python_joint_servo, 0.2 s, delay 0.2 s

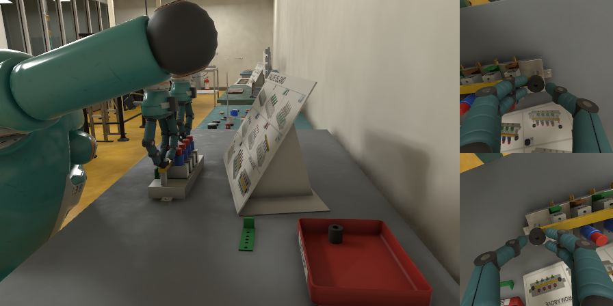R joints 125 57 -72 131 108 -87 43, 336 -63 99, 1 0 -100, 52 86 1, 28, tips 0 -23 145, 12 22 147, -12 22 147. L joints 122 75 -78 125 107 -87 -42, 409 162 99, 0 -1 -100, 48 88 0, 28, tips 0 23 145, 12 -22 146, -12 -22 147. Torso joints 389. Base. Camera 321 -855 317, 21 94 -27, 98 -22 -2
right.servo_j([2.175, 0.988, -1.264, 2.278, 1.883, -1.524, 0.751])
right.gripper.move(0.028)
right.move_thumb(0.000, -0.023, 0.145)
right.move_index(0.012, 0.022, 0.147)
right.move_middle(-0.012, 0.022, 0.147)
left.servo_j([2.127, 1.307, -1.353, 2.174, 1.874, -1.523, -0.737])
left.gripper.move(0.028)
left.move_thumb(0.000, 0.023, 0.145)
left.move_index(0.012, -0.022, 0.146)
left.move_middle(-0.012, -0.022, 0.147)
torso.move(0.389)
base.move(0.000, 0.000, 0.000)

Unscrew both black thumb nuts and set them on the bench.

right.servo_j([2.267, 1.000, -1.369, 2.275, 1.915, -1.446, 1.673])
right.move_index(0.012, 0.021, 0.147)
left.servo_j([2.071, 1.292, -1.280, 2.165, 1.861, -1.564, -1.668])
